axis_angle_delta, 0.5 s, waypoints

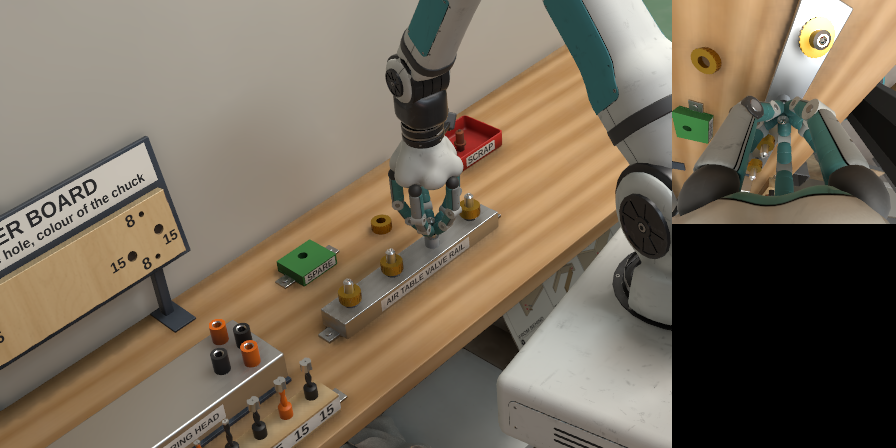R 521 -201 71, 0 0 -100, -75 67 0, 8, tips 0 -13 146, 11 -3 147, 7 9 146, -7 10 147, -13 -4 147. Camera -255 879 1065, 54 -60 -59, -80 -59 -12

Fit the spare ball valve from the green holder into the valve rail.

position: 0.0 0.0 -0.7; gripper: 0.0; thumb: 0.0 1.0 -0.6; index: -1.7 0.7 -1.1; middle: -0.8 -1.0 -0.7; ring: 1.0 -1.5 -1.1; little: 1.5 0.5 -0.9
